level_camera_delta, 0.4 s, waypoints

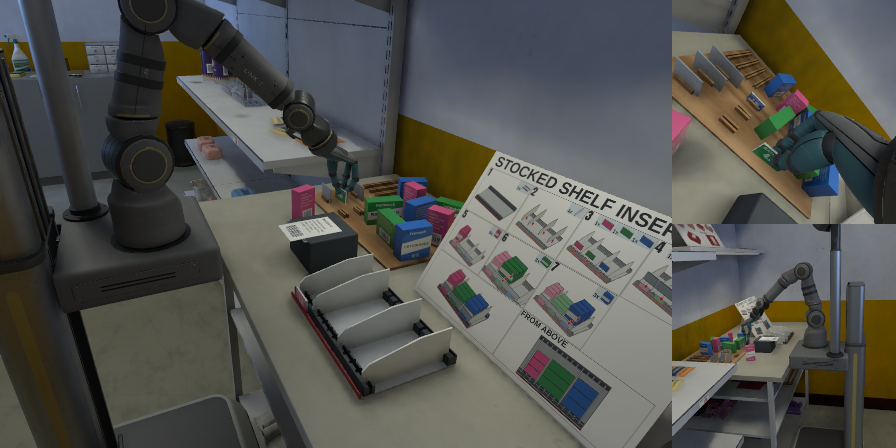R 22 377 954, 0 100 0, 90 0 43, 0, tips 12 33 105, 18 45 106, 4 46 106. Base. Camera 495, 1 44 90, 100 -3 0

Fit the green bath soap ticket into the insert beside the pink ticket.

R481477315500500500500t500506498i500495498m500499500 B500500500
